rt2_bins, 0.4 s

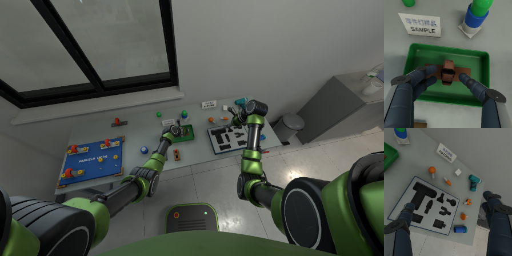R 620 -296 270, 62 -7 -78, 53 -70 48, 126, tips 0 -75 146, 12 74 147, -12 74 147. L 670 45 66, 50 9 -86, 15 -99 -1, 41, tips 0 29 145, 12 -29 147, -12 -29 146. Base. Camera 105 -6 988, 54 -3 -84, -6 -100 0

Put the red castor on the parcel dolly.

0 128 128 128 128 128 128 0 128 128 128 128 128 128 128 128 128 124 128 141 128 128 128 166 128 129 128 128 128 128 128 128 128 128 128 128
